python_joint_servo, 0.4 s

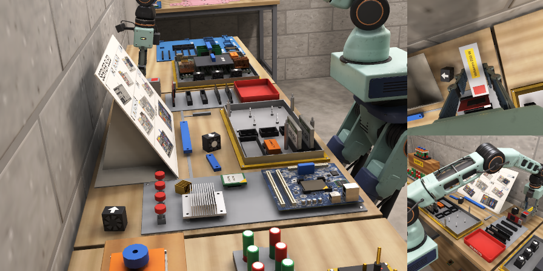R joints 23 60 14 51 -11 60 -10, 718 -192 71, 17 0 -98, -4 -100 0, 43. Torso joints 370. Base. Camera 638 1328 511, -7 -91 -40, -99 10 -6
arm.servo_j([0.393, 1.042, 0.243, 0.893, -0.189, 1.055, -0.168])
arm.gripper.move(0.043)
torso.move(0.370)
base.move(0.000, 0.000, 0.000)

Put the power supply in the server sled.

arm.servo_j([0.321, 0.766, 0.221, 1.223, -0.188, 1.021, 0.186])
arm.gripper.move(0.033)
